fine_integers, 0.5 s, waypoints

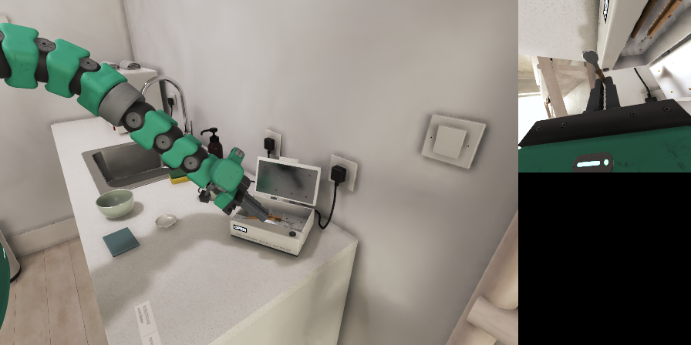R 661 -221 118, 53 -53 -66, 73 68 3, 6. Camera 323 -648 509, 54 71 -45, 79 -61 -1
66082,-22088,11815,9385,21194,-3831,610

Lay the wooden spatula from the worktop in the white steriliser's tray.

67608,-21690,11469,10077,21161,-4029,27
